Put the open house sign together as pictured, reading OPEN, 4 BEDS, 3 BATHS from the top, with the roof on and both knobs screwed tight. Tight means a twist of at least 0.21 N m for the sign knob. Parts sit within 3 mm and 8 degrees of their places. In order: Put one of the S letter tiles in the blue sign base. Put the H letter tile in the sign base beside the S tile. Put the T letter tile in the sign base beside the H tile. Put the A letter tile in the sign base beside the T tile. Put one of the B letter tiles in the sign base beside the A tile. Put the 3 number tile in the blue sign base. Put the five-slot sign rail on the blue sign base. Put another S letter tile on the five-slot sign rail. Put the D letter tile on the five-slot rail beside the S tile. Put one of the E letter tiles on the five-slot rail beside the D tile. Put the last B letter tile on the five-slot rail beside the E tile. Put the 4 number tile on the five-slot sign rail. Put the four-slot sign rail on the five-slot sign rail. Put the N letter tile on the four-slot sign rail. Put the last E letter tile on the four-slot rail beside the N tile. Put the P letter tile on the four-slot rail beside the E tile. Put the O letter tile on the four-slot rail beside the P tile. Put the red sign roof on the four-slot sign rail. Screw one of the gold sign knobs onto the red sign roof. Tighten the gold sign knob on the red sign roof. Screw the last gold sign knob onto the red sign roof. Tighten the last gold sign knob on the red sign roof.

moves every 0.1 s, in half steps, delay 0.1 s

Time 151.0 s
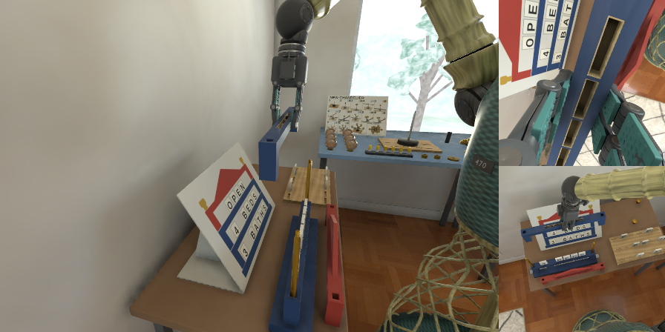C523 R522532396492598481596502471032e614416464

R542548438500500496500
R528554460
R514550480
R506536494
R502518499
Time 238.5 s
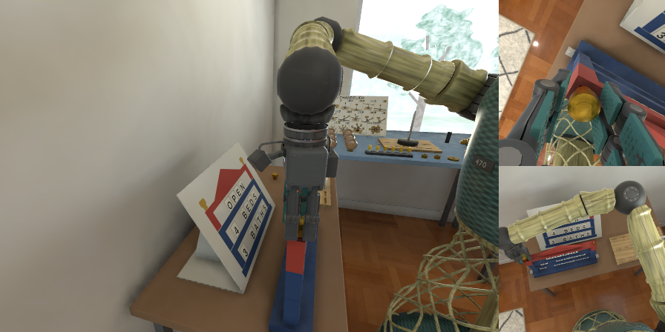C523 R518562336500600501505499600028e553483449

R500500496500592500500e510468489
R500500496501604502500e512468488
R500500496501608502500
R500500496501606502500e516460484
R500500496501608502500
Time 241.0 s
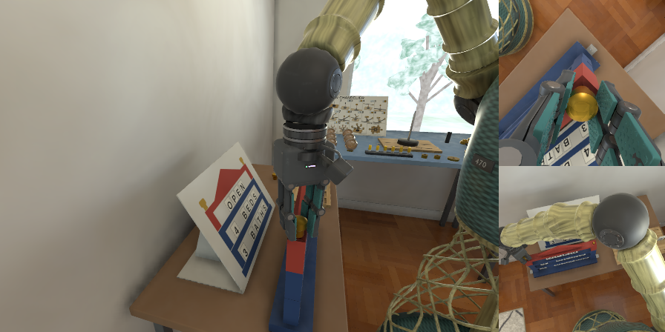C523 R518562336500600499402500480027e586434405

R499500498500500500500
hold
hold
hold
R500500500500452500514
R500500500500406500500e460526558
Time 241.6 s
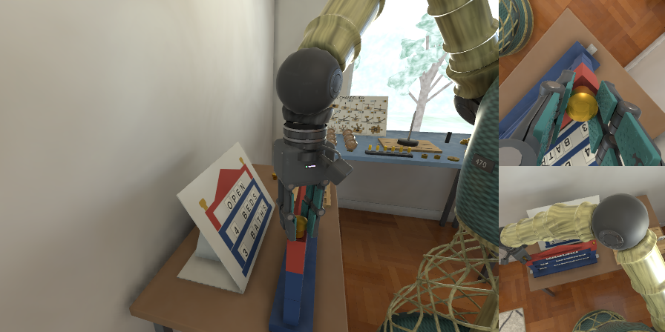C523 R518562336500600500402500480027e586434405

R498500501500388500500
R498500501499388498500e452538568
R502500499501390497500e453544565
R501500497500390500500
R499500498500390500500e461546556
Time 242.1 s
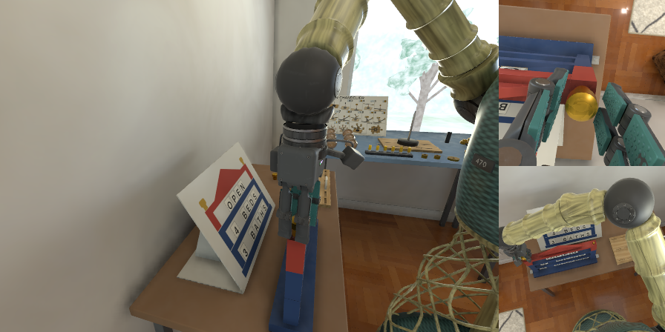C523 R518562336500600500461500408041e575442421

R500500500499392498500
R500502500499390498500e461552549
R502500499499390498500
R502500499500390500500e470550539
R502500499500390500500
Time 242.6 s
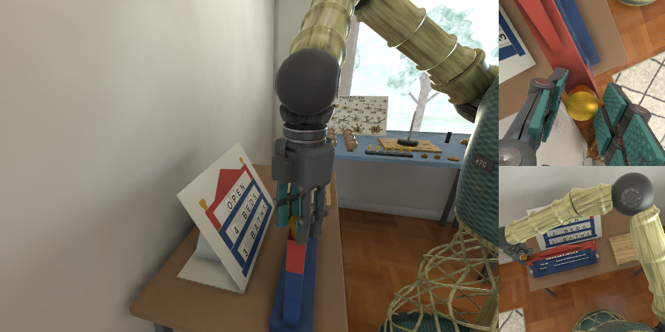C523 R518562336500600500559500419041e565455435

R500502500499390498500e472552531
R500500500499390498500e473552530
R500500500500392500500e478548525
R501500497500392500500
R501500497500392500500e481544518
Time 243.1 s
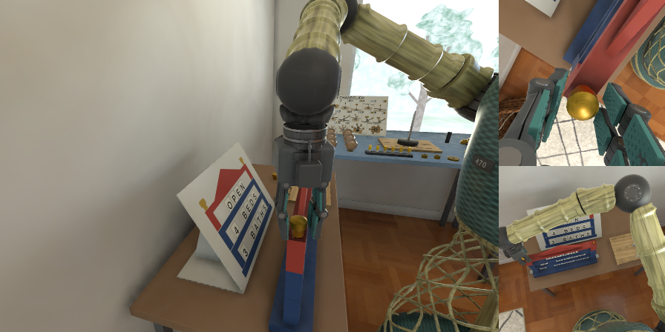C523 R518562336500600500600500509041e558469443

R502502499500394500500
R500502500499396498500e484542516
R500500500499394498500e485544514
R500500500500396500500e487540513
R502500499500398500478
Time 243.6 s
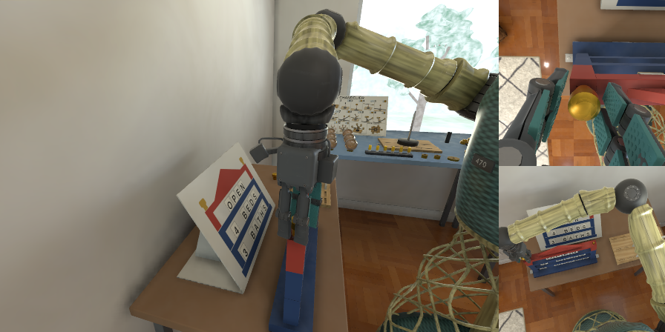C523 R518562336500600500546500589041e554480448

R502500499500458500500e495514503
R502500499500542500500
R500500500500592500500e510470489
R502498499501604502500e511468487
R500500500501604502500
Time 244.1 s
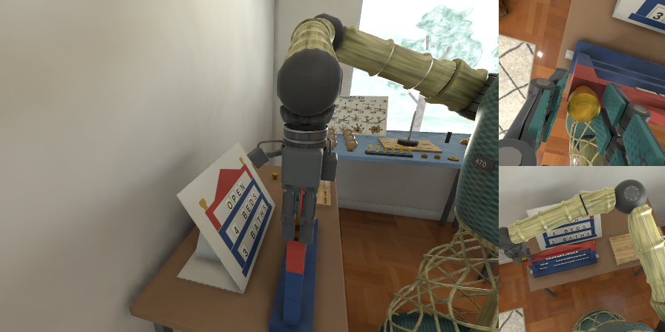C523 R518562336500600500540500592035e554480448

R500500496500604500500e515460482
R499500498500606500500e516460484
R499500498501608502500e518456480
R499500498501610502500e519454477
R499500498501610502500
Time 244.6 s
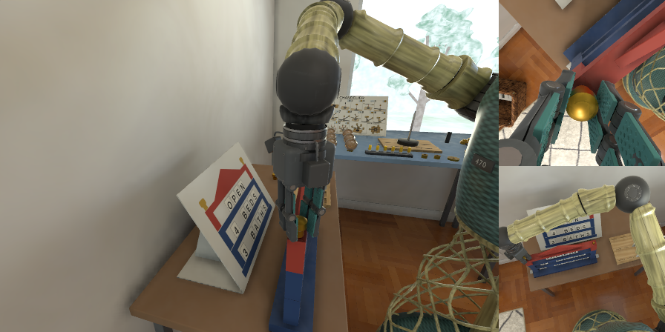C523 R518562336500600500599500517027e557470444

R499500498501612502500e524450470
R501500497501612502500
R499500498503610501500e529450462
R499500498503610501500e529452459
R499500498504610502500e532450456
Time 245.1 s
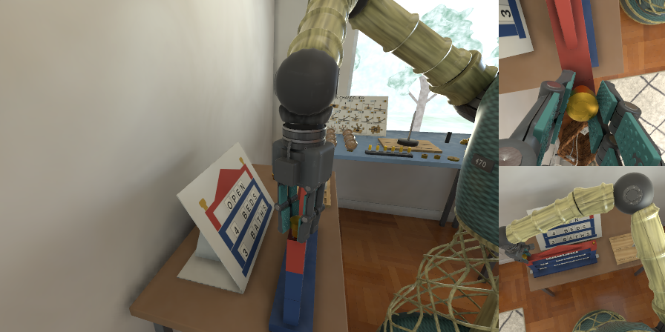C523 R518563336501600499564499424027e564457436

R500500500504612502500
R500500500504610502500e539450444
R500500500504608502500
R500500500503610501500e543454435
R500500500503612501500e544456432
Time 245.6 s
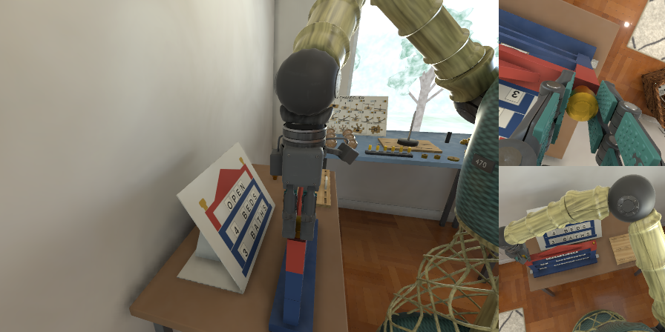C523 R518563336500600499468499405027e573444424

R499500498503610501500
R500500500503610501500e545466427
R499498498503588501500
R499498498503544501500
R497498499503512501500
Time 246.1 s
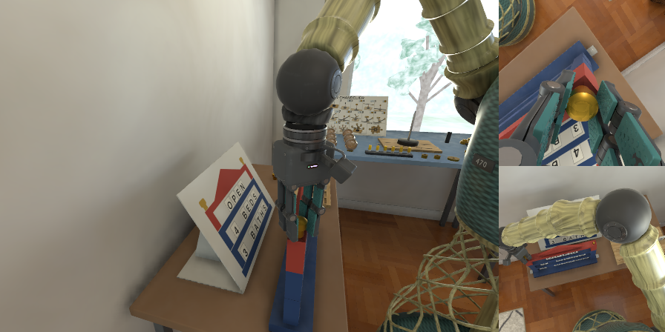C523 R518563336500600499403500474027e584434407

hold
hold
R500500500500500500500
hold
hold
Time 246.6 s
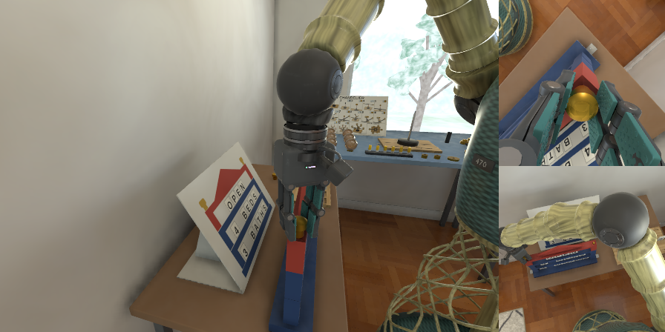C523 R518563336500600500402500480027e586434405

hold
R499500498500452500514
R499500498502406499500e459528559
R498500501501388497500
R498500501499388498500
R502500499499390498500e458542562
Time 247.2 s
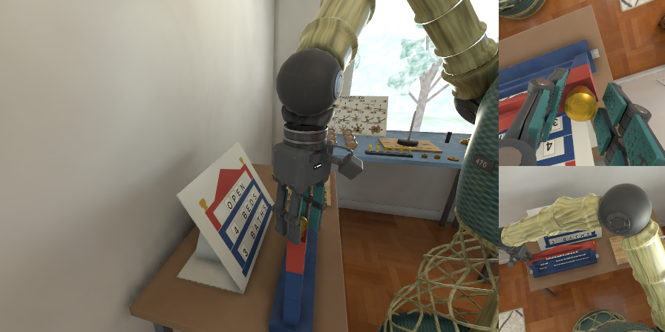C523 R518563336500600501427500432041e579439415

R503500498499390498500
R500500500499390498500e459548557
R500500500500390500500
R501500497500392500500e464550545
R501500497499390498500
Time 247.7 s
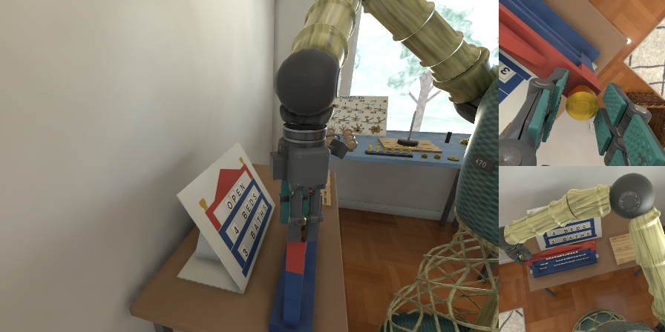C523 R518563336500600500521500402041e568450430

R500502500499390498500e468554540
R500502500499390498500
R502500499500390500500e473550530
R501500497500390500500
R502502499499390498500e478548525
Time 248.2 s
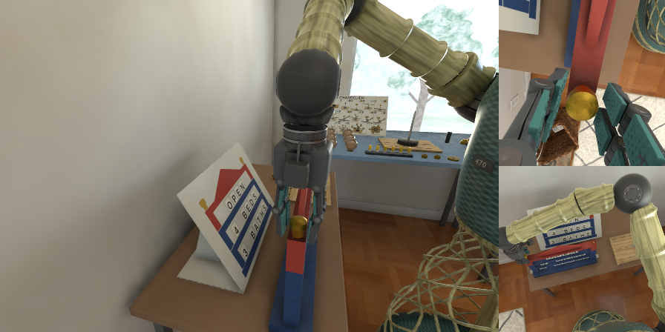C523 R518562336500600500598500478041e559466442

R500500500499390498500e479550527
R500500500500392500500
R502500499500394500500e485538514
R502500496500394500500e483544515
R499500498500396500500
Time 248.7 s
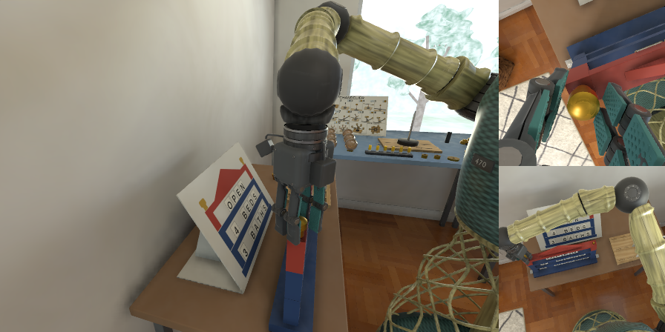C523 R518562336500600500577500564041e555476446

R498502501500398500500e488536512
R502500499499398498478
R502500499502458499500e495518503
R500500500500542500500
R500500496500592500500e508472490
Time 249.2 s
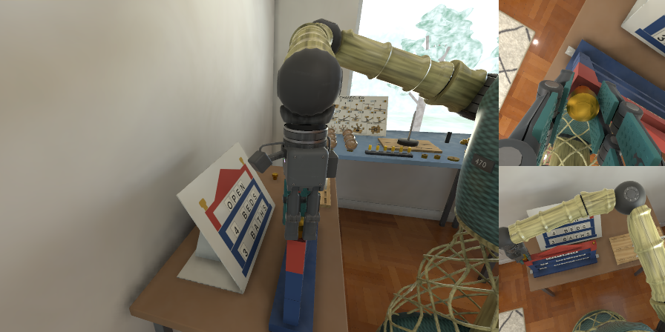C523 R518563337500600500507500600027e552484449

R500500496501606502500
R501500497501606502500e514460485
R501500497501608502500
R501500497501608502500e515460482
R501500497501610502500
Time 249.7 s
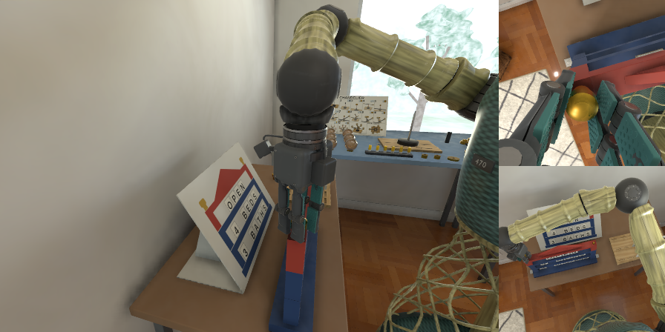C523 R518563336500600500588500547027e556473445

R501500497501612502500e518454475
R501500497501614502500
R501500497501612502500e524452470
R501500497501612502490
R501500497503612501500e529450462
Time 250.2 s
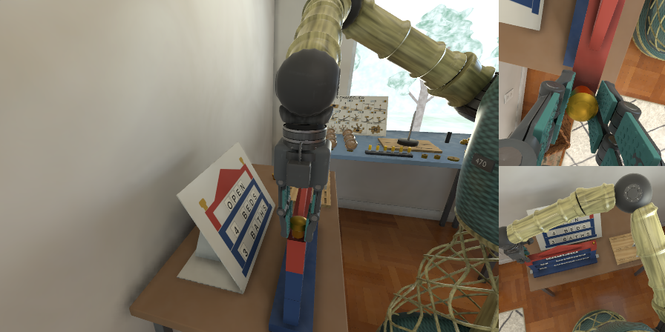C523 R518563336500600499590499457027e561463441

R501500497503612501500e529450459
R499500498504610502500e532450456
R499500498504610502500
R499500498504612502500e537448445
R499500498504612502500
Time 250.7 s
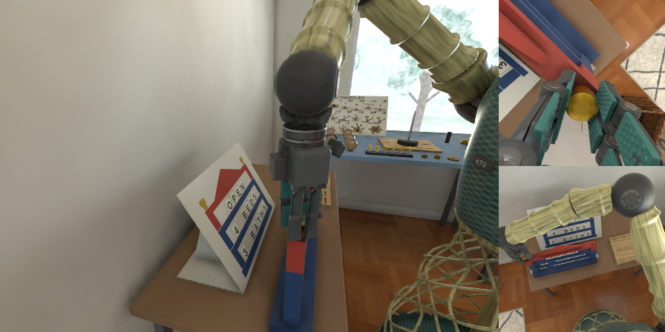C523 R518563336501600499509499400027e568450430

R499500498503612501500
R499500498503610501500e545456434
R499500498503610501500
R500500500504610500500e547464426
R500500500504590500500
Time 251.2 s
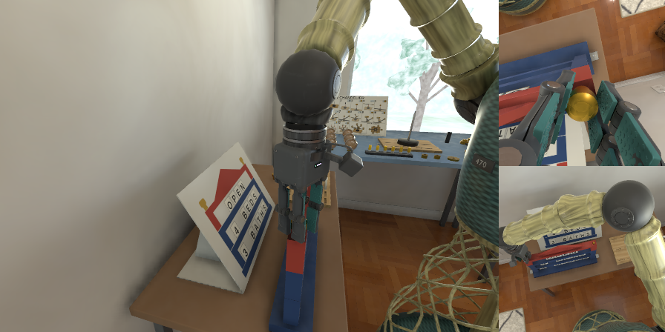C523 R518563336500600498419499442027e579438415

R497500499503546501500
R497500499503514501500
hold
hold
R500500500500500500500
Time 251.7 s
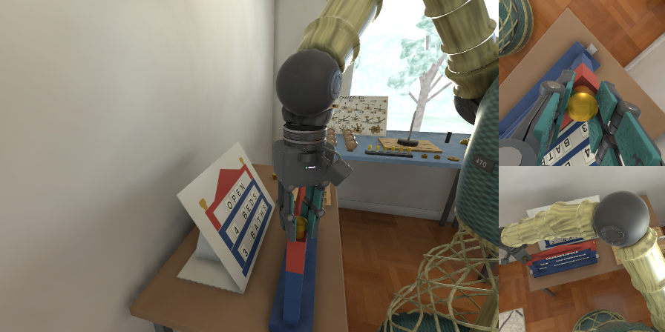C523 R518563336500600500402500480027e585434406

hold
hold
hold
R500500500500452500514
R499500498500404500500e459528557
R498500501500388500500
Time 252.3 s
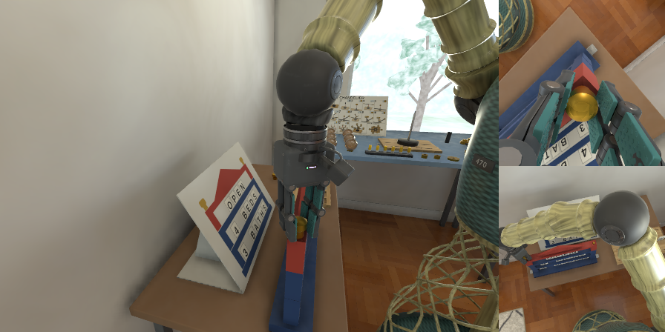C523 R518563336500600500405500467033e583435408

R498500501500390500500e454540564
R502500499500390500500
R502500499501390497500e458548558
R500500500501390497500
R500502500499390498500e461552551
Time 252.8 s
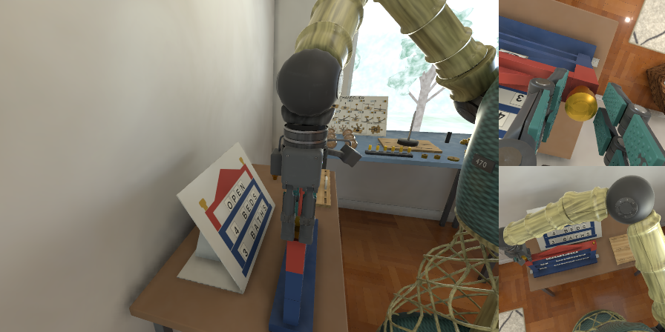C523 R518563336500600500481500402041e572446425

R502500499499390498500
R502500499500390500500e467552543
R501500497500390500500
R499502498499390498500e471552533
R499500498499390498500
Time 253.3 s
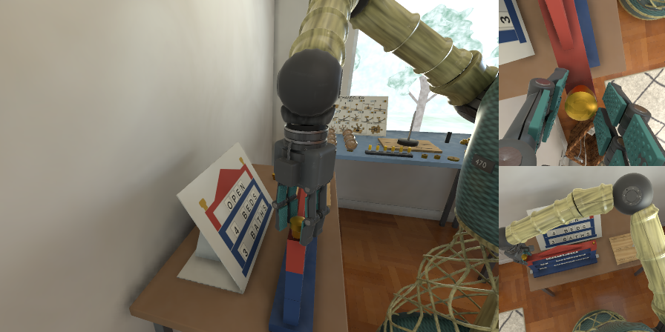C523 R518563336500600500574500433041e563459437

R500500500499390498500e475550529
R502500499500390500500e476550526
R502502499500390500500
R502502499499394498500e482542517
R502500499499396498500e484544516
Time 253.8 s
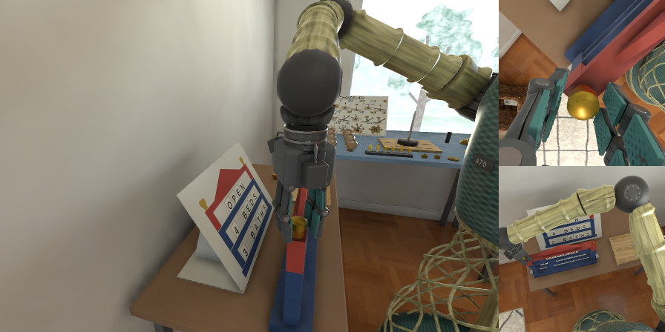C523 R518563336500600500595500530041e556472445

R500500500500396500500e486542515
R500500500500396500500
R499500498500396500500e487536510
R501500497499398498478
R500502500500458500500e495516503
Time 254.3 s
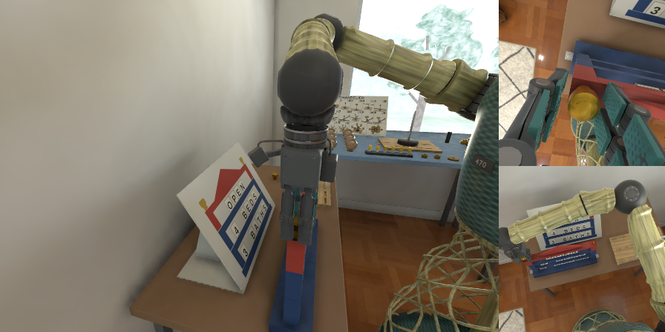C523 R518563336500600500528500596041e553483449

R501500502500542500500
R500500496501592502500e508472490
R500500496501604502500
R501500497500606500500e512462486
R501500497501606502500e514464485
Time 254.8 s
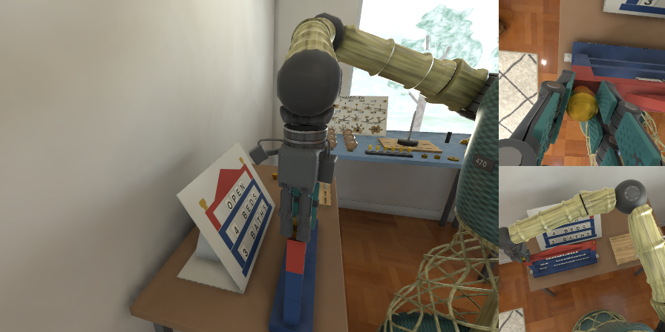C523 R518563336500600500556500583027e554479448

R501500497501606502500
R501500497501610502500e517456478
R501500497501612502500
R501500497501612502500e520454474
R501502497501612502500
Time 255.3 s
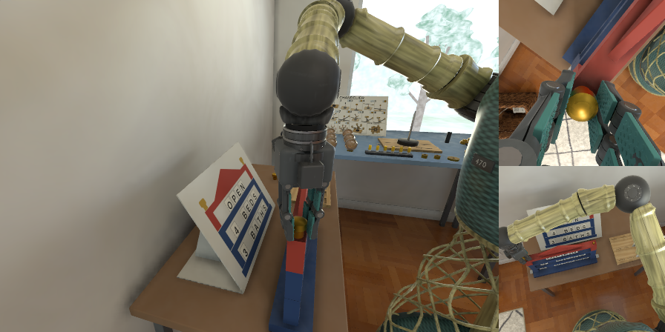C523 R518563336500600500600500497027e558469443

R501502497501610502500e525450467
R501502497501610502500e527450463
R499502498501610502500e529450459
R499502498504612502500e532448456
R499500498504612502500
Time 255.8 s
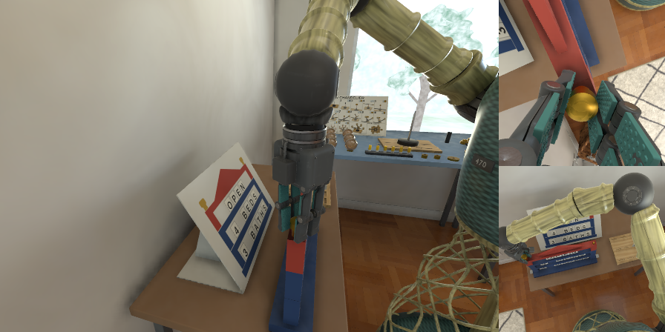C523 R518563336501600499548499412027e565456435

R499500498503610501500e537448445
R499500498503610501500e539452444
R499500498504610502500e540454439
R499500498504608502500
R500500500503610501500e546458429
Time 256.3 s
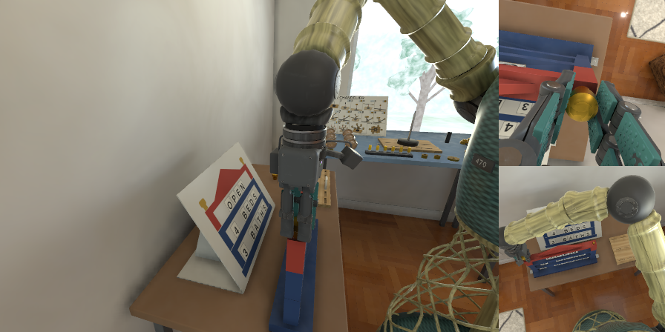C523 R518563336500600499448499414027e574443422

R498500501503610501500
R498500501503590501500e538474438
R498500501503546501500
hold
hold
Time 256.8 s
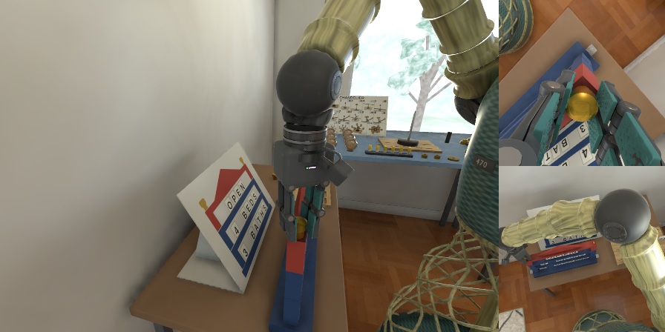C523 R518563336500600499402500479027e584435408

R500500500500500500500
hold
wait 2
R500500500502454499514
R500500500502410499500e462528550
R500500500500394500500
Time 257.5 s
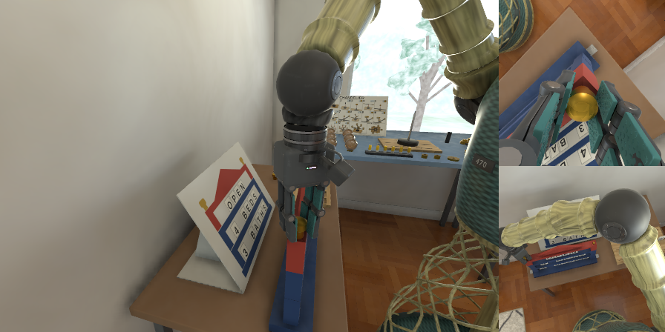C523 R518563336500600500405500468027e583436410

R498500501499394498500e456540563
R501500497499392498500e455546562
R499502498500392500500e456548556
R500502500500394500500
R502500499499394498500e463548547
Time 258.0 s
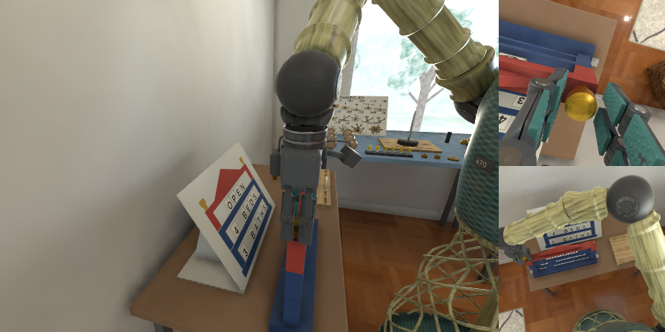C523 R518563336500600500486500401041e569449428

R503500498499392498500e464552545
R500500500500394500500e468552540
R500500500500394500500
R501500497499394498500e472550531
R501500497499394498500
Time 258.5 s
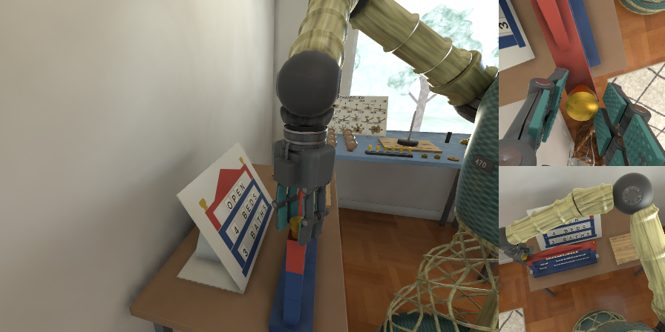C523 R518563336500600500569500428041e563459438

R500502500500394500500e476548526
R502500499500394500500
R502500499500394500500e480546521
R499500498500394500500
R500502500499394498500e483544519
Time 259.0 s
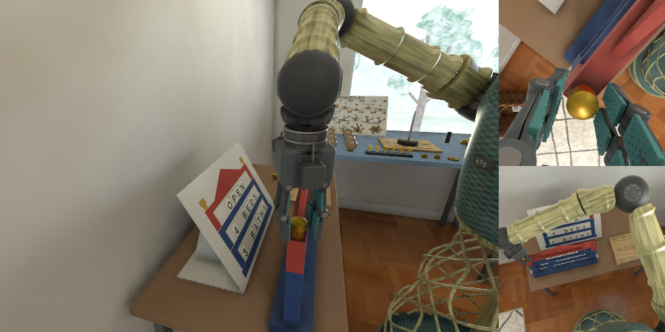C523 R518563336500600500598500519041e557472445

R502500499499392498500e483544515
R500500500500394500500e487540513
R500500500500394500500
R502500499500394500500e489534509
R502500499500392500500e487538510
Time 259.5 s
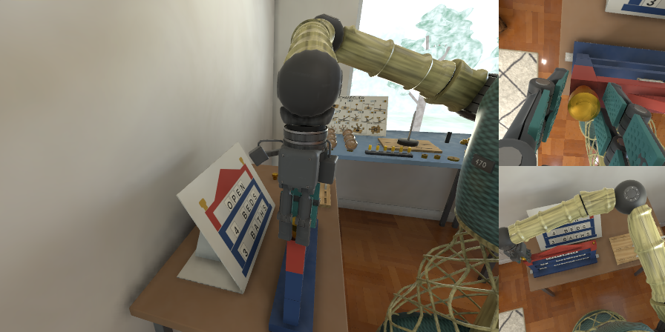C523 R518563336500600500538500593041e553482449

R502502499500410500478
R499500498500482500500e497508499
R500500500500560500500
R502500496500598500500e508472490
R502500496500606500500
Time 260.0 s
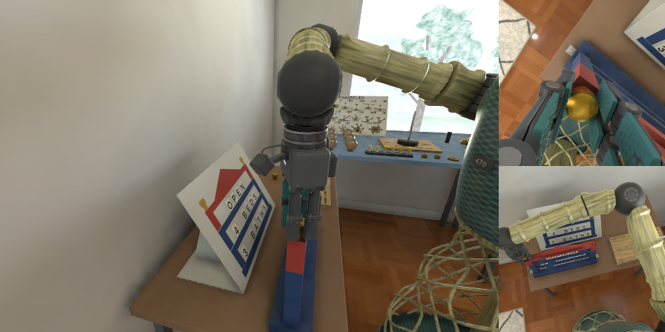C523 R518563337500600500502500600027e552486450

R501500497500604500500e511466487
R501500497501604502500e511466484
R500500496501606502500
R500500496501610502500e514460480
R500500496501610502500
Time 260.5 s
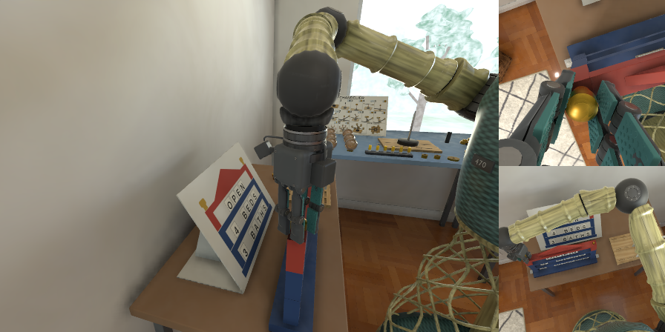C523 R518563337500600500584500554027e555476447

R500500496501610502500e519454477
R500500496501610502500
R500500496501610502500e521454473
R501500497501612502500
R501500497501610502500e526450466
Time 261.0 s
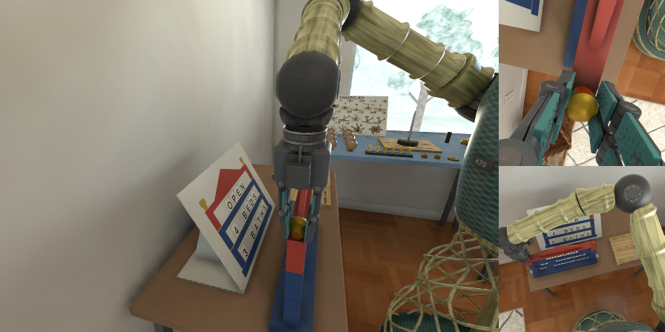C523 R518563336501600500590500456027e560465441

R501500497501598502500
R499500498501578502500e520464472
R499500498501566502500
R499500498503564501500e519470470
R499500498503564501500
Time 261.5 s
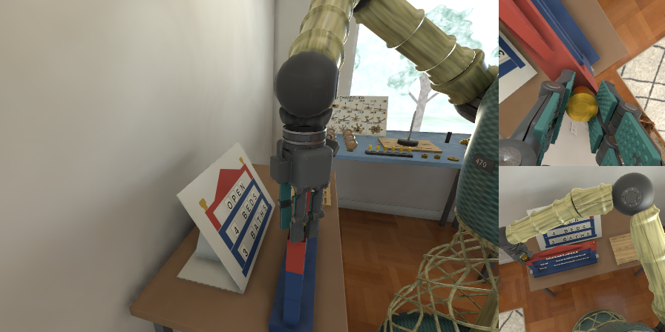C523 R518563336501600499522499403027e567453432

R499500498504564502500e521470469
R499500498504564502500
R499500498503562501500
R499500498503552501500
R500500500500476500500e491512512
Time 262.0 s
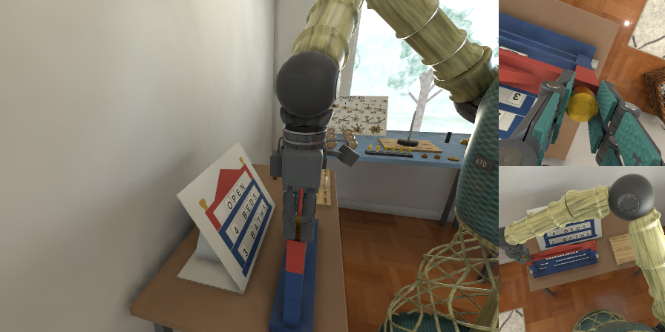C523 R518563336500600499469499405027e571446426

hold
R500500500
hold
hold
R499500498500512500500
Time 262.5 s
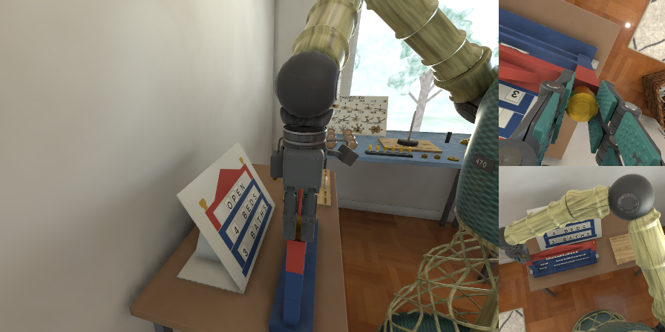C523 R518563336500600500479500402027e570448428

R500500500500526500500
R500500500501532502500
R500500500501532502500e510488485
R500500500500530500500
R500500500500528500500
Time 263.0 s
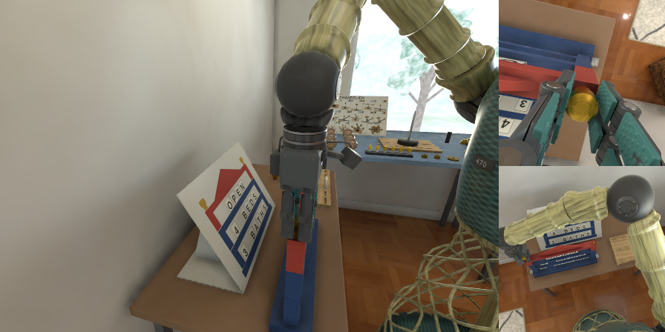C523 R518563336500600500460500409027e572445425

R500500500500526500500
R500500500501524502500
R500500500501522502500
R500500500500520500500
R500500500500518500500
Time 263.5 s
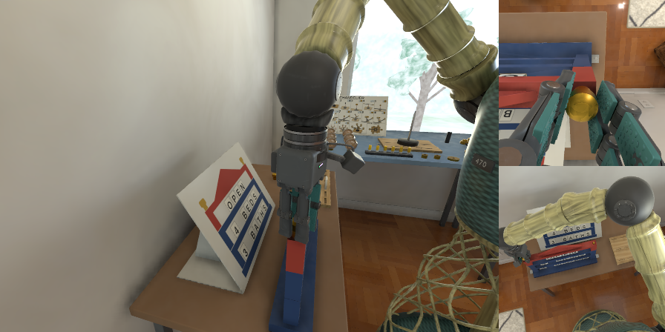C523 R518563336500600500442499418027e575442421

R500500500502514499500
R500500500502510499500
R500500500500508500500
R500500500500508500500
R500500500500508500500
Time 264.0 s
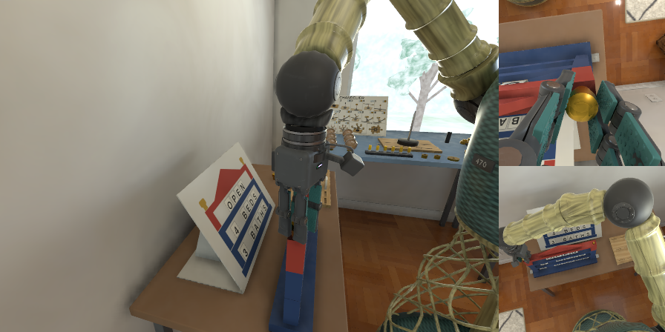C523 R518563336500600499434500425027e576441420

hold
hold
R500500500503504501500
R500500500503506501500
Re498502501
